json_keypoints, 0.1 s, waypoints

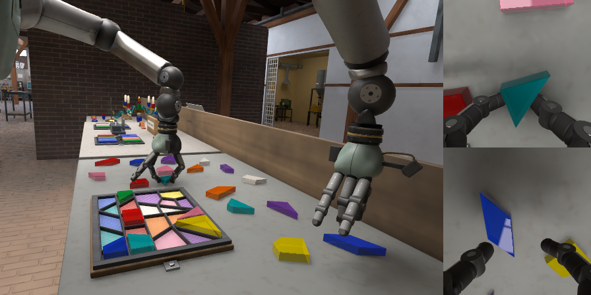R 652 -306 75, -4 -1 -100, -97 -23 4, 52, tips 0 -36 145, 23 102 129, 0 34 147, -23 102 129. L 487 231 19, -4 0 -100, 94 -34 -3, 24, tips 0 23 144, 23 -94 137, 0 -19 146, -23 -96 135. Base. Camera 155 -595 298, 54 82 -19, 84 -54 5
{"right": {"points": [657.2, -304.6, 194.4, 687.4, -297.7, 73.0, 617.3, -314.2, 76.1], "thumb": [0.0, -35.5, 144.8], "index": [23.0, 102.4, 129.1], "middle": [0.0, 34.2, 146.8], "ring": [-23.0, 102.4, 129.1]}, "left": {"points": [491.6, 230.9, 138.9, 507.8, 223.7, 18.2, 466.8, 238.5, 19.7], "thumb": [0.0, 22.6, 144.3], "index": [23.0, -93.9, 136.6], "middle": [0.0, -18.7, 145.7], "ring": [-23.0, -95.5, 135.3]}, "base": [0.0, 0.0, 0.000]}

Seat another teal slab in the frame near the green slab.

{"right": {"points": [657.2, -304.7, 194.5, 687.8, -297.3, 73.2, 617.3, -314.4, 76.1], "thumb": [0.0, -35.9, 144.9], "index": [23.0, 102.5, 129.0], "middle": [0.0, 33.9, 146.8], "ring": [-23.0, 102.5, 129.0]}, "left": {"points": [491.0, 229.9, 168.2, 499.8, 225.3, 47.7, 472.3, 235.4, 48.9], "thumb": [0.0, 18.0, 143.3], "index": [23.0, -88.5, 140.0], "middle": [0.0, -12.8, 143.8], "ring": [-23.0, -89.2, 139.7]}, "base": [0.5, 0.4, 0.000]}
